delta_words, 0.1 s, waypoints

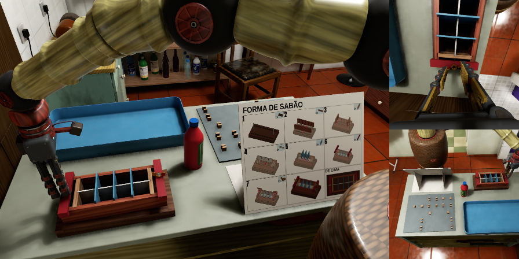R -342 560 492, 0 100 1, 33 0 -94, 35. Base. Camera 678, 1 61 79, 100 -1 0

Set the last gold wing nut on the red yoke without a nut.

R right 0 tipaway 0 close 35 B500500500
